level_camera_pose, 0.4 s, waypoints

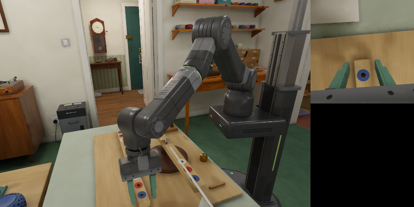R -46 422 391, 7 98 -19, -94 0 -33, 50. Base. Camera 470, -1 33 94, 100 3 0
R488606348507598481406500467050 B500500500

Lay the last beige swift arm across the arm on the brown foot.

R477599381502600495406500467054
